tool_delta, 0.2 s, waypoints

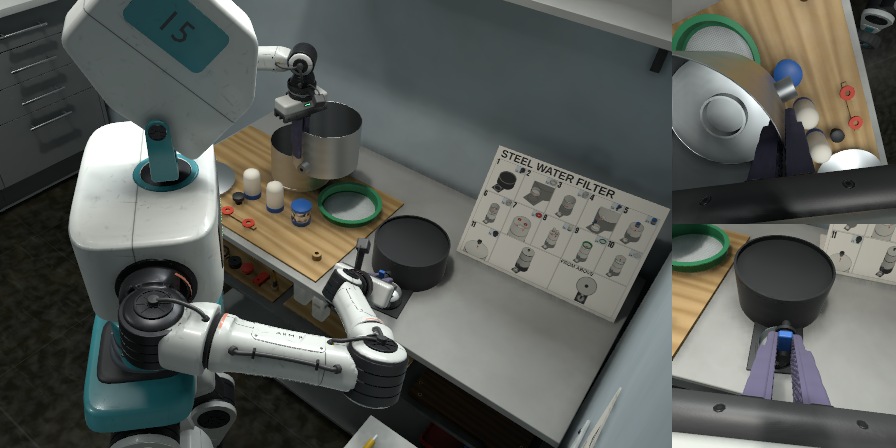R 157 1001 942, 40 62 67, 86 0 -51, 16. L -49 901 1295, -2 100 0, -78 -2 -62, 5. Base. Camera 1119, 3 66 75, 100 -5 0

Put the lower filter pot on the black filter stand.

R504497512503505498484 L603492507502501501495 B500500500
